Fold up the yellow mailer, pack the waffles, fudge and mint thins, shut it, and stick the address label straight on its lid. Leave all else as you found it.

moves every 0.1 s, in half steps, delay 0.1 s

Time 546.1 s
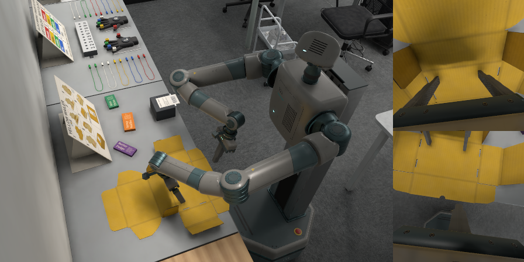C548 R536848509474596489461500592000e493780576 L493854471527596511461500592120e545767422

hold
R498504500
R498518500
R496534499
R496550499
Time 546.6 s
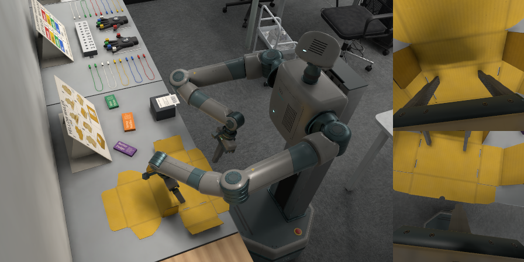C548 R536849509474596489461500592000e493781576 L493854471527596511461500592120e545767422

R494558499
R494558499
R492552498
R488538497
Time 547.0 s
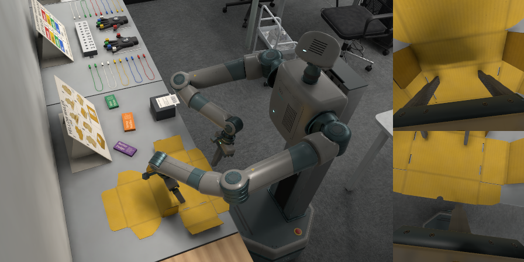C548 R535857509475596489461500592000e495787578 L493854471527596511461500592120e545767422

R483520496
R484496496
R489476495
R493456496
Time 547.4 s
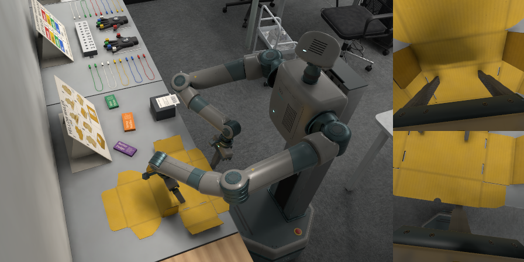C548 R533860508474596489461500592000e495787579 L493854471527596511461500592120e545767422

R491442496
R479430493
R465424485
R442426477
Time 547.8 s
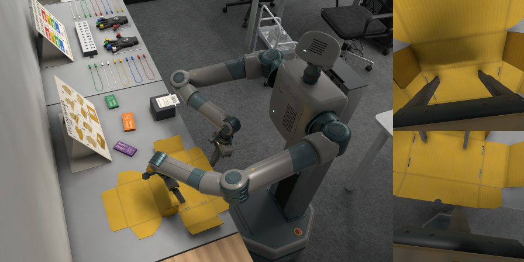C548 R532852508475596489461500592000e493780578 L493854471527596511461500592120e545767422

R421436468
R408456463
R402478461
R408500463
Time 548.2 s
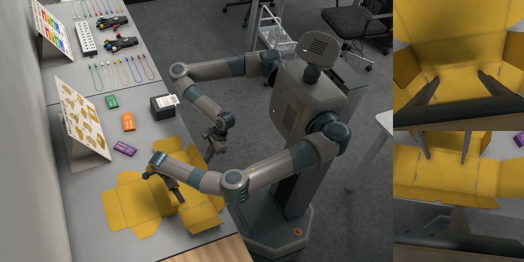C548 R522843503475596489461500592000e491772581 L492854471526596511460500592120e545767422

R416518467
R427530471
R438536476
R453540482
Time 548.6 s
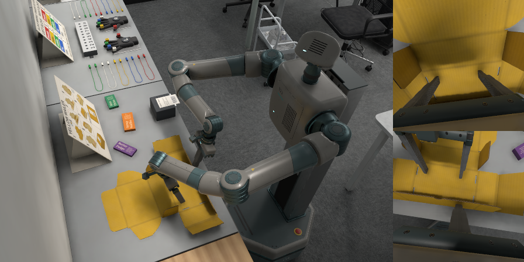C548 R510845498475596489461500592000e491772582 L492854471526596511460500592120e545767422

R464538487 L506524501
R475528492 L506506500
L509484496500502498486
R481522495 L517466482
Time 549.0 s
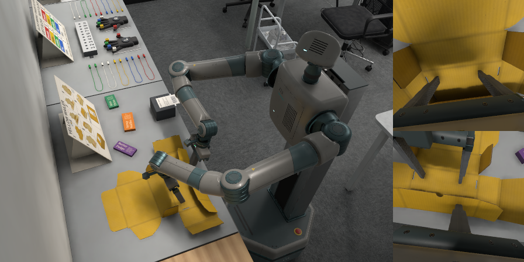C548 R506848497475596489461500592000e491773582 L493854471526596511461500592120e545767422

L524450461501500496469
L537446433e534462430
L552458408503500497470e544468416
L556470390
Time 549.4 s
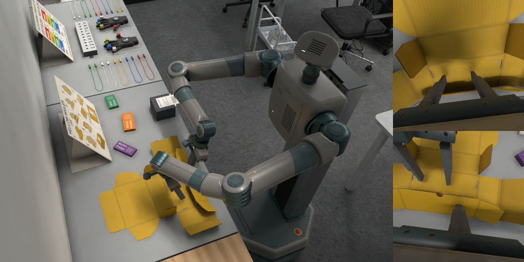C548 R504849496474596488461501592000e491773582 L496848465527596511461500592062e550762412

L553480387503502495493
L520488404
L481498427
L445508449
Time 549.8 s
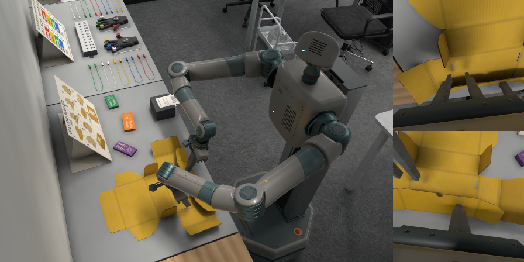C548 R504849496473596488461500592000e491773582 L503845449529595513461499592041e557761402

L425514461499500498495
L421514468
L426514473
L447510483
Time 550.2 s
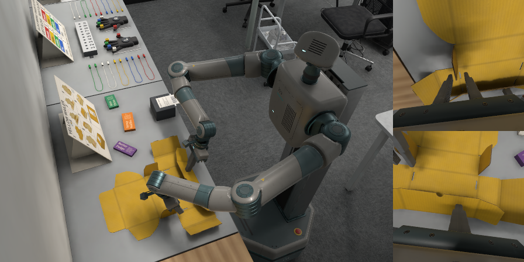C548 R504849496473596488461501592000e491773582 L493846442530594513461500592036e551764411

hold
hold
hold
hold
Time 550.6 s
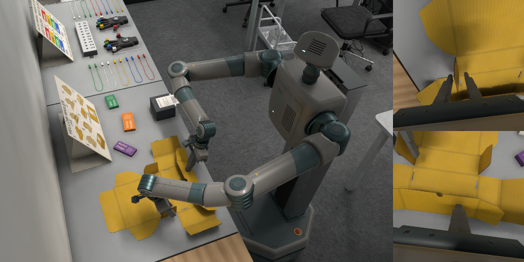C548 R504849496473596488461501592000e491773582 L487847441530594513461500592036e548765415

hold
hold
hold
L500500498
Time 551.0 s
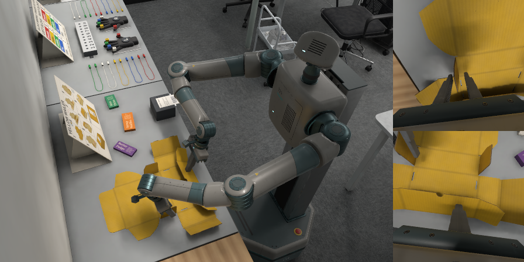C548 R504849496473596488461501592000e491773582 L487848441530595512461500592036e548765415

hold
hold
hold
L501500502
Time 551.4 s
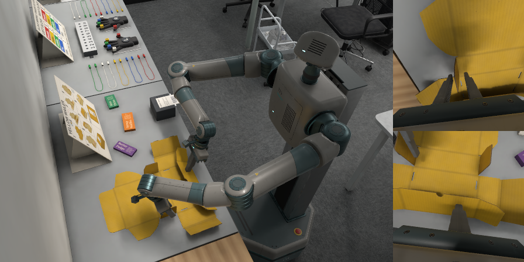C548 R504849496473596488461501592000e491773582 L487848440530595512461500592036e548765415

hold
hold
L493500496500498500500
L485500492500498500493
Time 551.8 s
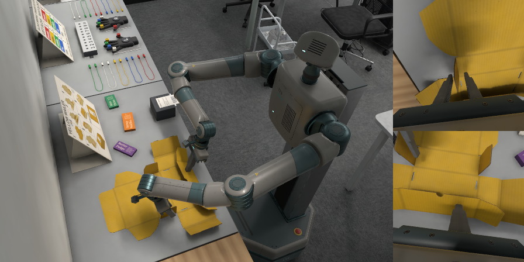C548 R504849496473596488461501592000e491773582 L487848441530595512461500592036e548765415

L485498492
L491498496500498500493
hold
L500500500500500500493
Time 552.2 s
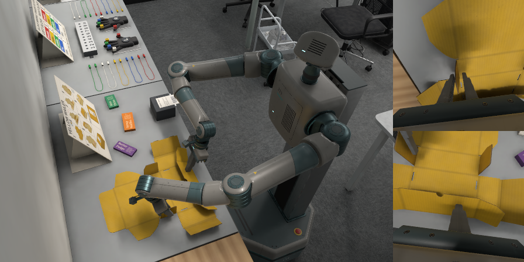C548 R504849496473596488461501592000e491773582 L485848439530595513460500592025e547765418

hold
L502500500500500500493
hold
L502498500500500500496
